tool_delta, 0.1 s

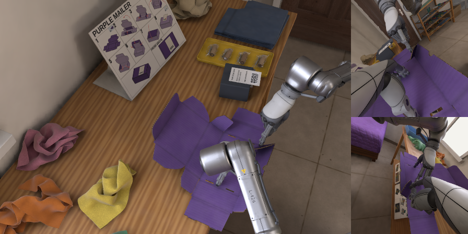R 327 992 764, 11 99 7, -83 13 -55, 0, tips 27 85 102, 30 120 130, 5 44 70, -10 41 63. L 164 1036 641, 0 100 4, -44 3 -90, 104, tips 9 11 132, 24 -112 135, 6 -113 135, -12 -113 132. Base. Camera 1832, -1 77 64, 100 1 0

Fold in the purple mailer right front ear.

R512503506501500499500t500500501i501500500m500500499r500500500 L501501515498502501489t501495501i500500500m500499501r500500500 B500500500
